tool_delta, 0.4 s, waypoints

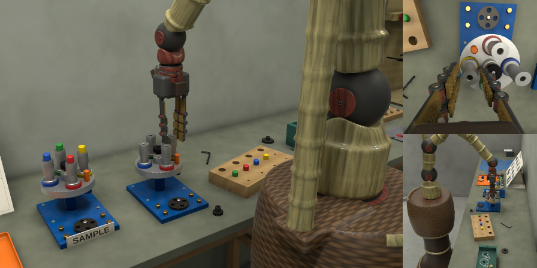R -79 440 1089, 0 100 0, -77 0 -63, 36. Base. Camera 618, 0 37 93, 100 -1 0

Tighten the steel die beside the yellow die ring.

R500500500500500500464 B500500500
